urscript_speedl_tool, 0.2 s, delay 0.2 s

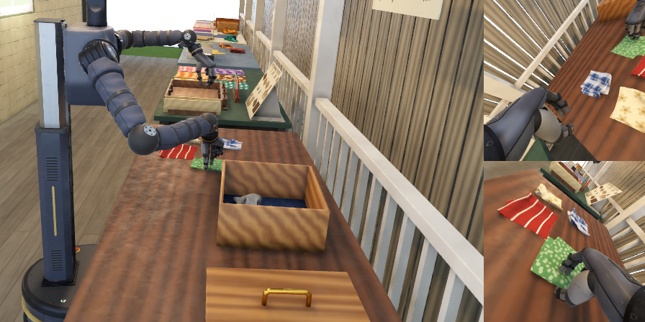R -81 658 1815, 0 100 4, 17 -4 99, 31, tips 15 24 125, 24 70 125, 6 71 125, -10 40 66, -22 39 59. L -140 445 2340, -1 100 0, -91 -1 41, 21, tips 16 -29 124, 23 -65 125, 7 -65 125, -10 -40 66, -21 -39 60. Base. Camera 686, 3 33 94, 100 -8 0

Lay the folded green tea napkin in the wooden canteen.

speedl(in_tool([-0.001, 0.000, 0.006, 0.04, 0.02, 0.00]), a=5) # right
rq_move(171) # right
set_thumb([0.000, 0.000, 0.000]) # right
set_index([0.000, 0.000, 0.000]) # right
set_middle([0.000, 0.000, 0.000]) # right
set_ring([0.000, 0.000, 0.000]) # right
set_little([0.000, 0.000, 0.000]) # right
speedl(in_tool([0.000, 0.000, 0.000, 0.00, 0.00, 0.00]), a=5) # left
rq_move(199) # left
set_thumb([0.000, 0.000, 0.000]) # left
set_index([0.000, 0.000, 0.000]) # left
set_middle([0.000, 0.000, 0.000]) # left
set_ring([0.000, 0.000, 0.000]) # left
set_little([0.000, 0.000, 0.000]) # left
set_base([0.000, 0.000, 0.00])
